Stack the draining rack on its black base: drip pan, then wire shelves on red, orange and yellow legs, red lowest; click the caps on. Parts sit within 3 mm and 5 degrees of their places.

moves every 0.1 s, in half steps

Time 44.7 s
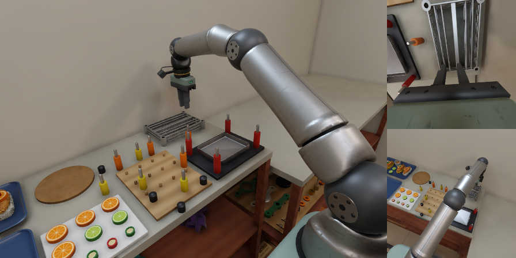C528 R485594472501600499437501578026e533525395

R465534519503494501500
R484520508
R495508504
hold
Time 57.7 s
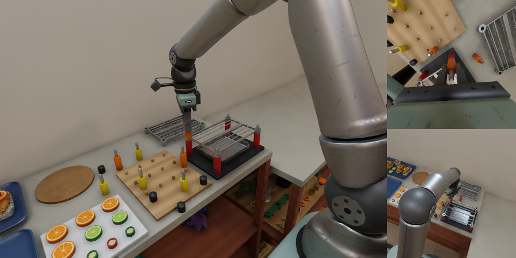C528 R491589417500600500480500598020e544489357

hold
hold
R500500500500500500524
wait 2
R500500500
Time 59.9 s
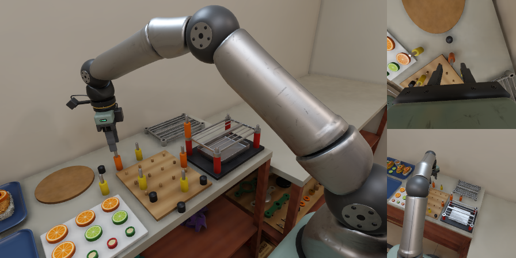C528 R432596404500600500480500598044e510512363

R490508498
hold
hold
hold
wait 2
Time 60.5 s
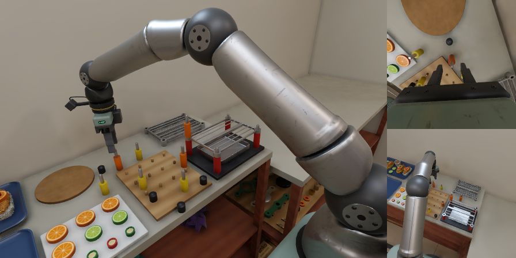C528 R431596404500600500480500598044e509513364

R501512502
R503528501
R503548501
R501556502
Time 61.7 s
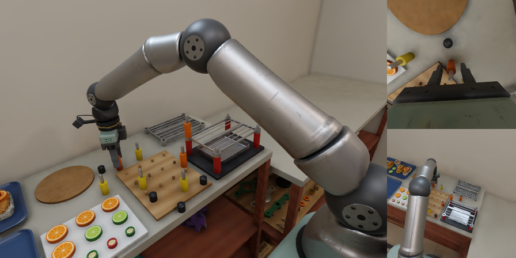C528 R432611404500600500480500598044e506518366

R500500500502500499460
R500500500500500500467
hold
R500496500
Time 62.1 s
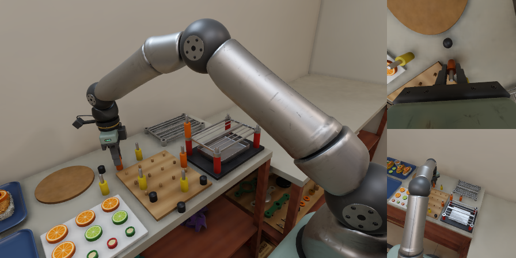C528 R432611404500600500480500598020e506518366

R499486498
R502472499
R514454498
R531438496
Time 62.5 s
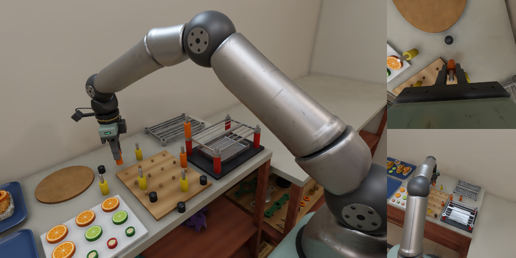C528 R434603404500600500480500598020e508514364

R557432491
R582440486
R596450483
R601458484
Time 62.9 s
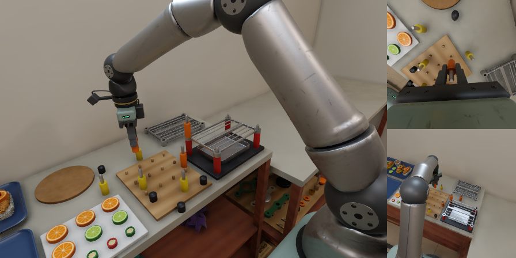C528 R452591401499600501480499598020e523500359

R602464483
R605466484
R605470484499500498500
R605470484
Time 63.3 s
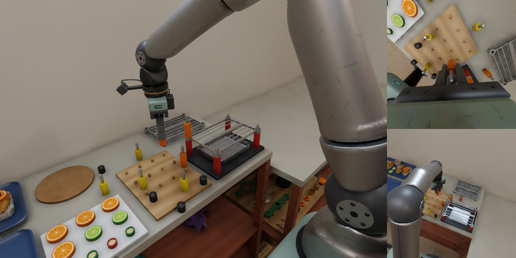C528 R476584397500600500480500598020e540488350

R602472483
R602472483
R605472484
R605476484
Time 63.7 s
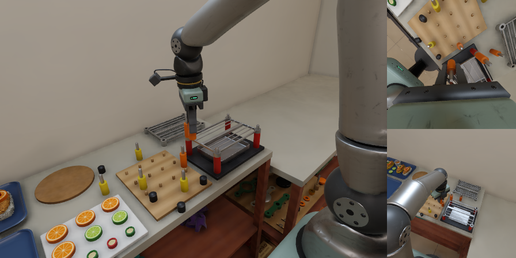C528 R499577393500600500480500598020e555481337

R595482486
R576488488
R548498493
R521504497
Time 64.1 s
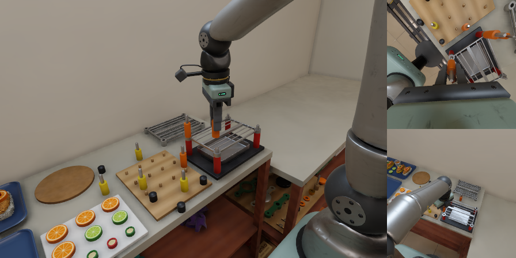C528 R513576391500600500480500598020e564479327

R506504499
hold
hold
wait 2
R501514502
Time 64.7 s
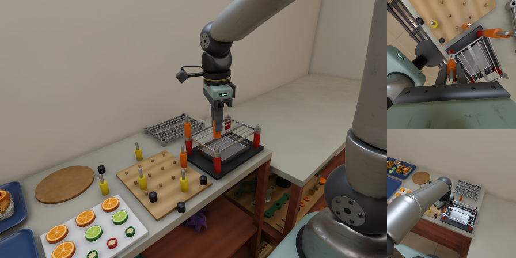C528 R513576391500600500480500598020e565479327

R499532503
R499540503
R500540500
R500534500
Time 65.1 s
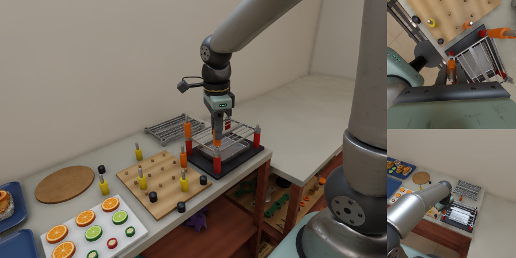C528 R513584391500600500480500598020e562479331

R500528500
R500524500
R500524500
R500520500
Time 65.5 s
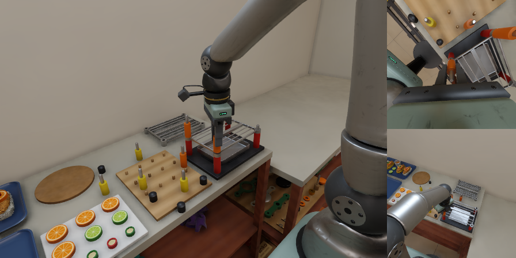C528 R513589391500600500480500598020e561480333

R500512500
R500504500
R500500500
hold
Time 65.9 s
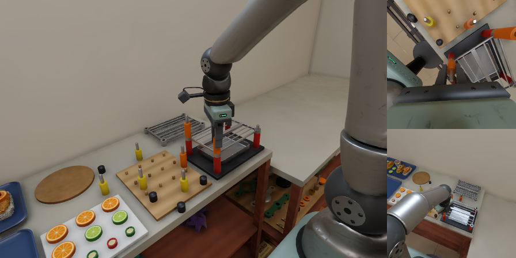C528 R513590391500600500480500598020e560480333

hold
R500500500500500500524
hold
hold
hold
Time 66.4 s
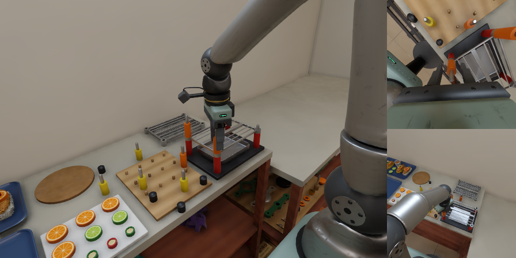C528 R513590391500600500480500598044e560480333

R500490500
R500472500
R491460504
R474456510
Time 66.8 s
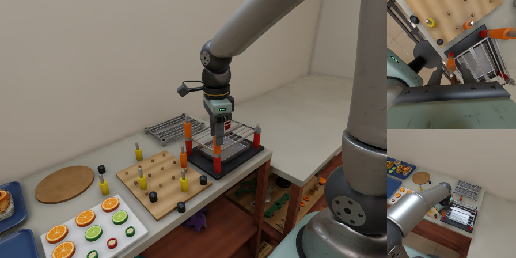C528 R513584392500600500480500598044e562479331

R456470514500494500500
R446496517500484500500
R446514517500474500500
R456518514500468500500
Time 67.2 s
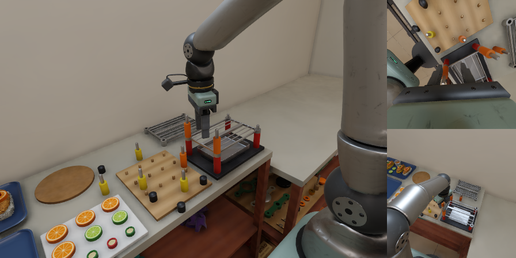C528 R502582395500600500469500595044e557481337

R461520512500466500500
R454526515500468500500
R448534516500478500500
R444542518
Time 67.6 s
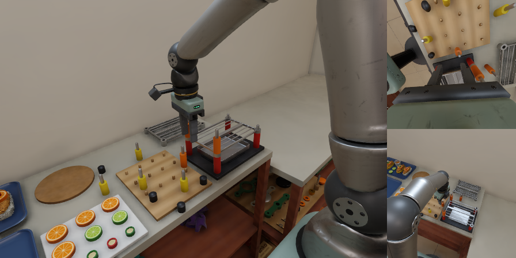C528 R492588398501600500449501586044e549484345

R456538514
R477524507
R494510501501500502500
hold
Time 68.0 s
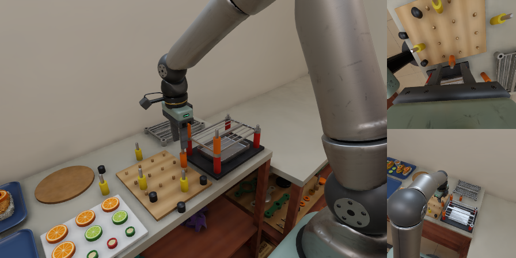C528 R486594400500600500448500586044e544487350

hold
hold
R500500500
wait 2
R504510505
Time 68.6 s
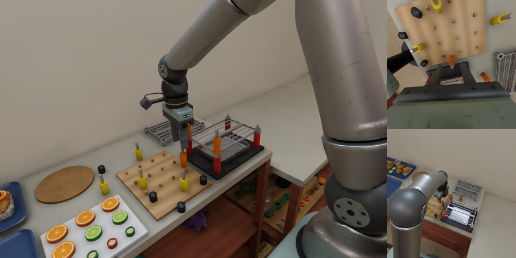C528 R486594400500600500448500586044e544487350

R509524509
R506544508
R502558504
R500554500
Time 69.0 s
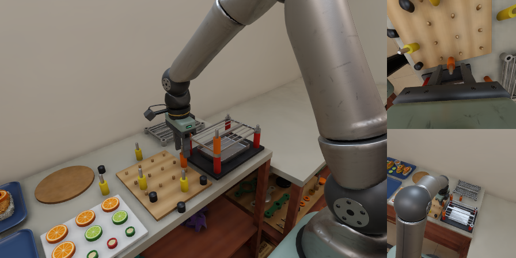C528 R487604402500600500448500586044e541489354

R502538499
R500522500
R500510500
R500502500
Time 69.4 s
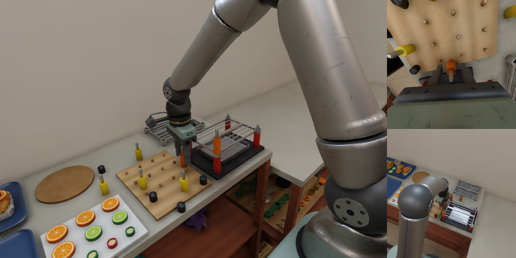C528 R487608401500600500448500586044e539491357

R500500500
R500500500500500500460
R500500500500500500460
R500500500500500500473
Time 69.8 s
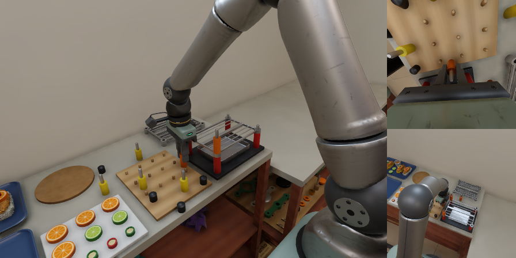C528 R487608401500600500448500586021e539491357

hold
R500494500
R500482500
R500462500
R503444501
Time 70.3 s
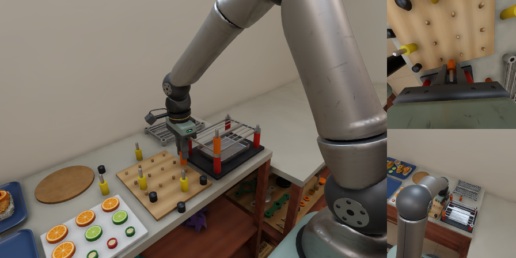C528 R487604401500600500448500586021e541489355

R513426505500504500500
R527412510500508500500
R543412515500510500500
R561424522499514498500
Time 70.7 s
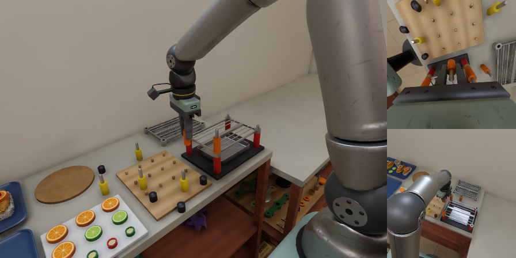C528 R493586403500600501453499588021e549484347

R577440528497516499500
R587456530498514501500
R592472532500516500500
R596484534501516497500
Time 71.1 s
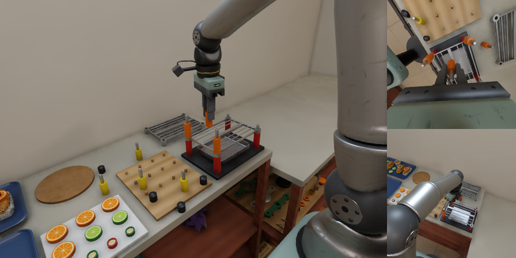C528 R511576410499600500464500593021e558481341

R597490536499516498500
R598494535500516500500
R598498534500514500500
R598500534500512500500
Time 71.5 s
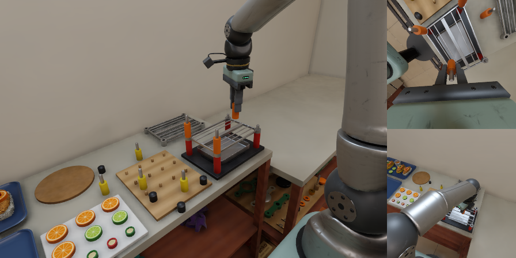C528 R533574418500600500475500597021e562481340

R591504533502510499500
R577506528502506499500
R553508519499504498500
R527508510
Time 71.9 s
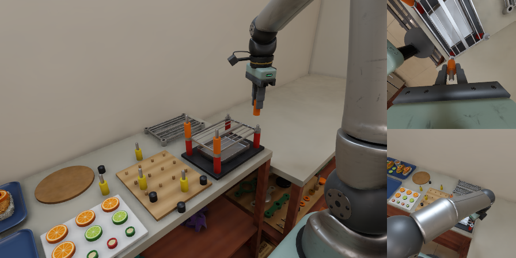C528 R550575424500600500480500598021e564481342

R511506504
hold
hold
hold
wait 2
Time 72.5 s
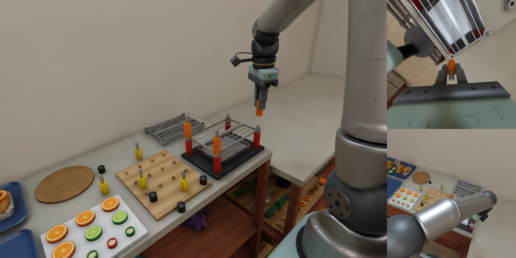C528 R551576424500600500481500598021e564481343

R500516500
R500532500
R498540501
R500540500
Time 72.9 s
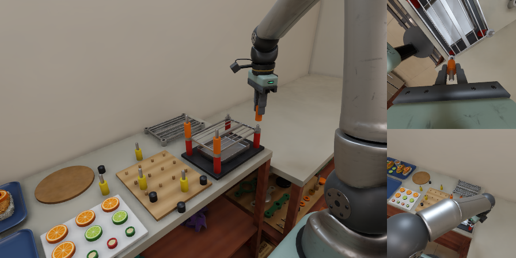C528 R551582424500600499481501598021e564482345

R500534500
R500528500
R500524500
R500524500
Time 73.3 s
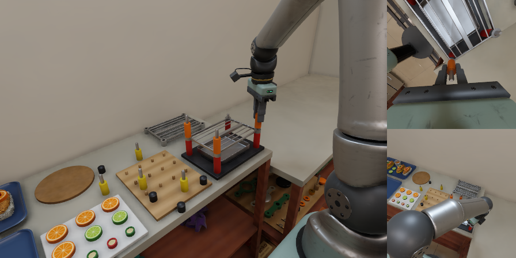C528 R551588424500600500481500598021e563482348

R500520500
R500512500
R500506500
R500502500500500500500
R500500500
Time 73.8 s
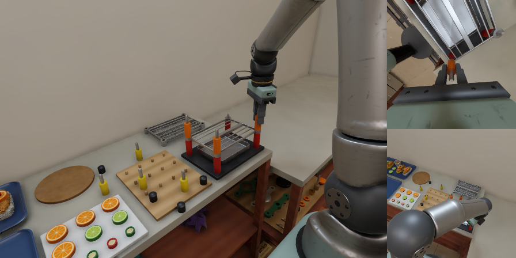C528 R551589424500600500481500598021e563483348

hold
hold
R500500500500500500524
hold
hold
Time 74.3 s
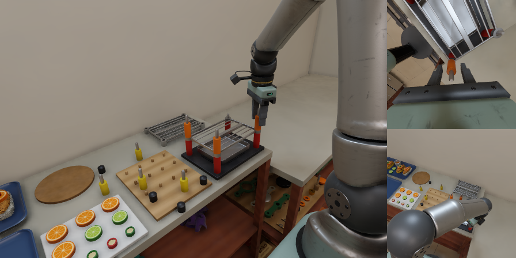C528 R551589424500600500481500598045e563483348

hold
R500492500
R498476501
R486466504
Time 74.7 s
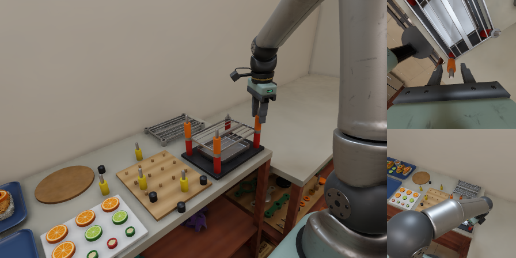C528 R551586424500600500481500598045e563482347

R467464509500504500500
R442474514500512500500
R421490520500522500500
R409506523500530500500
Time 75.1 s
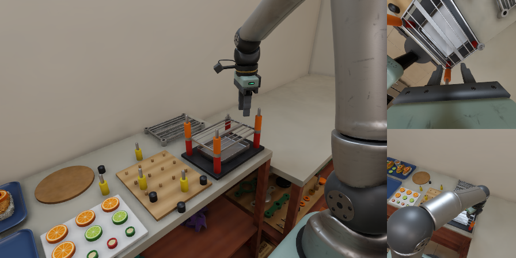C528 R536582428500600500493500600045e560483349

R407514524500534500500
R410518525500534500500
R412522524500534500500
R411524522501536502500
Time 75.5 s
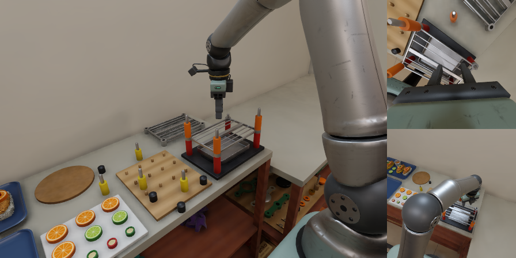C528 R516586433501600500519500598045e551488358

R413524521501536502500
R414526523500534500500
R412528524500532500500
R417528521501526502500
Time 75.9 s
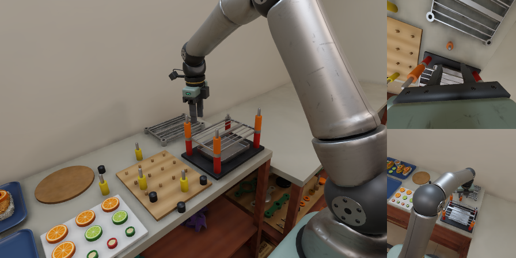C528 R497592438500600499544500590045e539495366

R433526516501516502500
R456522510
R478514506500502500500
R493508503
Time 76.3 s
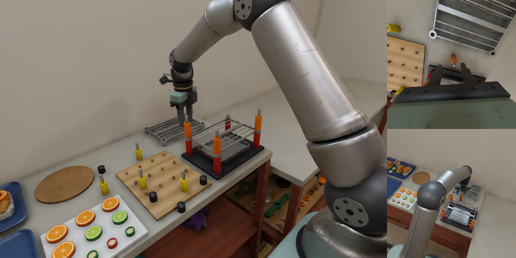C528 R489596440500600499548500588045e533501370

hold
R500500500
hold
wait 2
R506510504
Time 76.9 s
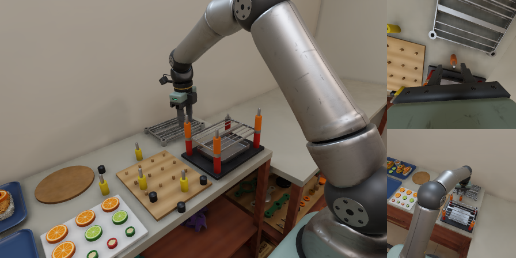C528 R488596440500600500548500588045e533501371

R510522506e493506503
R507544506
R503560501
R501556502
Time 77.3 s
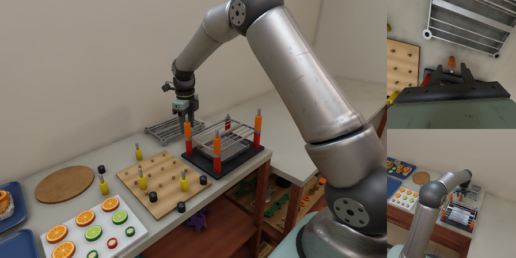C528 R490605441500600499548500588045e530504373

R500538500
R500520500
R500508500
R500504500
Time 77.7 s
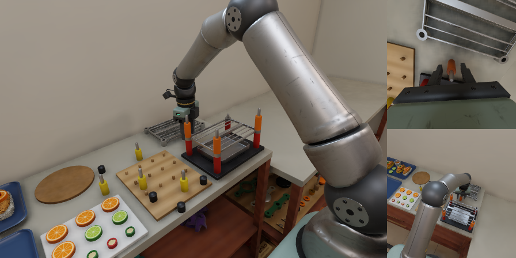C528 R490611441500600500548500588045e529506375

hold
hold
R500500500500500500460
R500500500500500500460
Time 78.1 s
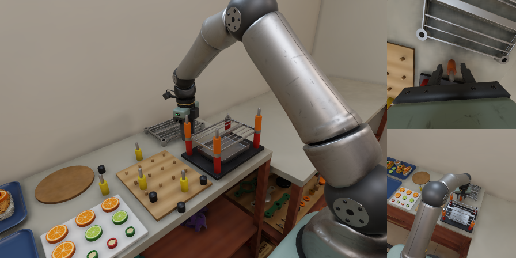C528 R490611441500600500548500588043e529506375

R500500500500500500460
R500500500500500500490
R500492500500500500490
R500480500500500500490
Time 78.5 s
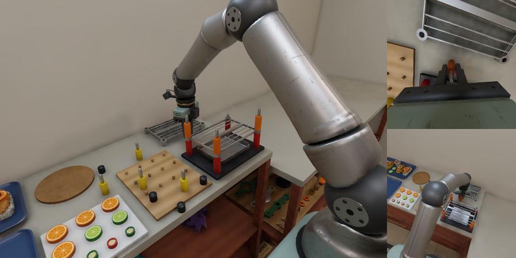C528 R490610441500600500548500588020e529505375

R509464500500498500500
R524446504500496500500
R545436510500486500500
R562434515500474500500
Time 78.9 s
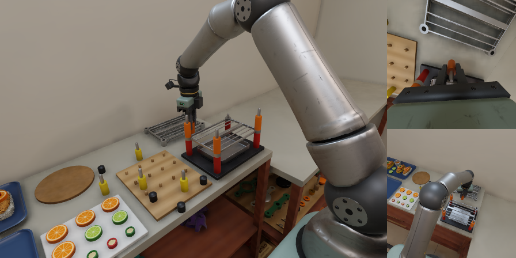C528 R495600442500600500543500590020e534501372

R574434516500466500500
R578436516500462500500
R579440518500462500500
R581442517500462500500
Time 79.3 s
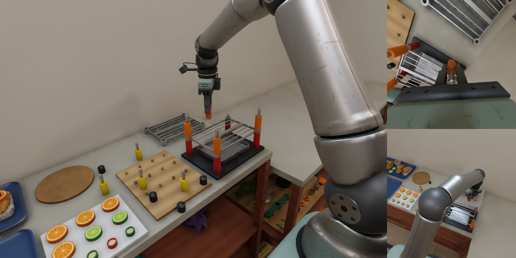C528 R512586446500600500517500599020e546494369

R578448516500468500500
R571456515500476500500
R553472515499486498500
R530490508
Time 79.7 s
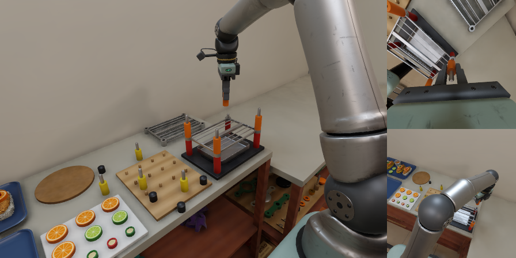C528 R527576449500600500498500600020e553491367

R511502504
hold
hold
hold
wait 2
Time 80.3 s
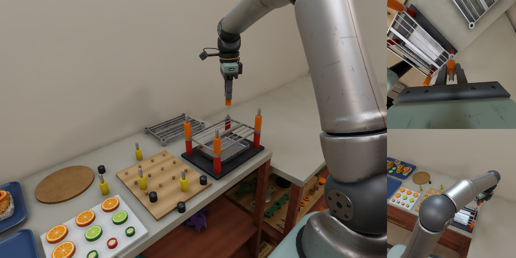C528 R529576450500600500498500600020e554491367

R500516500
R500532500
R500540500
R500540500
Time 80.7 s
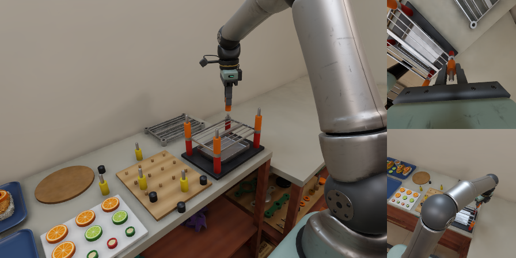C528 R529583450500600500498500600020e553492369

R500534500
R500528500
R500522500
R500524500
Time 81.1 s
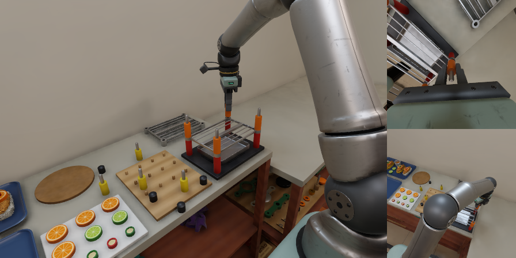C528 R529588450500600500498500600020e553494370

R500522500
R500514500
R500506500
R500500500
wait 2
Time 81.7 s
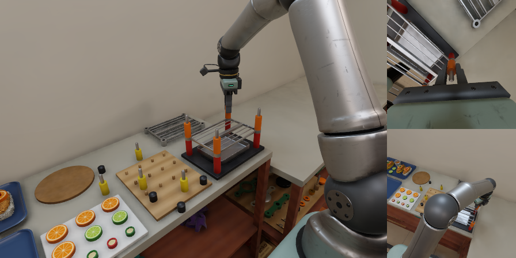C528 R529590450500600500498500600020e552494371

R500500500500500500524
hold
hold
hold
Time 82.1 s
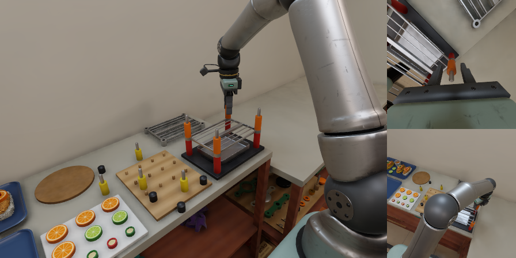C528 R529590450500600500498500600044e552494371

R500490500
R500476500
R491464504
R474460515
